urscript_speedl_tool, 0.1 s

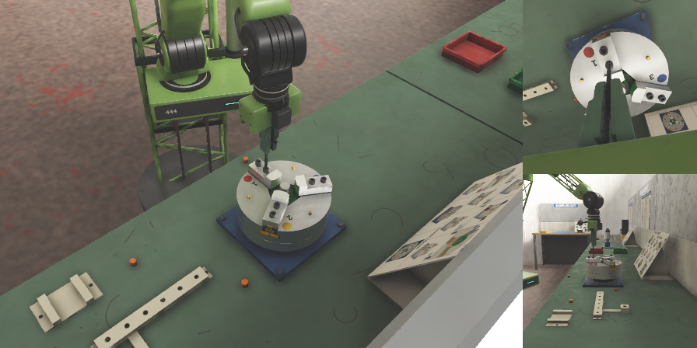R 30 642 688, 0 100 0, 80 0 60, 5. Base. Camera 838, 2 72 70, 100 -2 0

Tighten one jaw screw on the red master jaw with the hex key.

speedl(in_tool([-0.002, 0.004, -0.003, 0.00, 0.00, -1.33]), a=5)
rq_move(255)
set_base([0.000, 0.000, 0.00])
